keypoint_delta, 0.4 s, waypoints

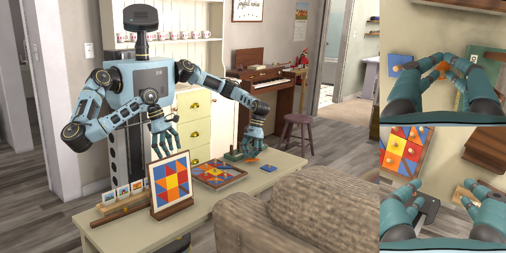R -81 473 1134, 33 93 -15, -43 0 -90, 69, tips 19 -43 131, 19 43 131, -19 43 131, -19 -43 131. L 273 582 1341, -21 95 -24, -75 0 67, 0, tips 19 8 130, 19 -5 131, -19 -13 131, -19 12 131. Base. Camera 1407, 0 31 95, 100 0 0

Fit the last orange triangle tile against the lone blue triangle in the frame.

R500500500502500504498500496i500500500m500501500r500500500 L484460493514500484520500493t500498500i500503499m500503499r500497499 B500500500
